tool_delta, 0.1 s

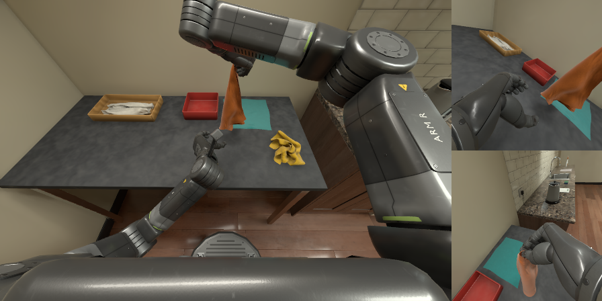R 39 216 523, -7 75 66, 99 0 10, 0, tips 13 44 124, 21 48 125, 4 49 125, -13 47 122, -28 49 109. L -41 446 395, 47 53 71, 83 0 -55, 68, tips 15 -6 124, 21 -88 125, 4 -88 125, -13 -89 122, -27 -89 109. Base. Head 0 53. Camera 593, 0 80 60, 100 0 0

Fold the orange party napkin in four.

R500500500500500500501t507534482i497481490m501490494r500501500l501500501 L499481496488497508501t500500500i500500500m500500500r500500500l500498499 B500500500
